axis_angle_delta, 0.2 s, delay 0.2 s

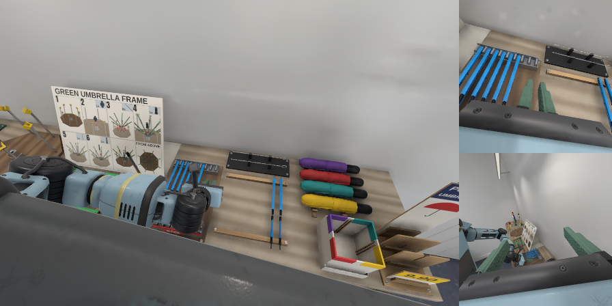R 435 -235 539, 31 95 -7, 95 -31 4, 110. L 439 167 77, 77 5 -63, 7 -100 0, 13. Base. Head 14 49. Camera 115 19 639, 63 16 -76, 25 -97 0

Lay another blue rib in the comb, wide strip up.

right position: 0.0 0.0 0.0
left position: 0.6 -9.5 0.0; rotation: 0.20 -0.98 -0.01 0.5
head: -0.1 -0.1
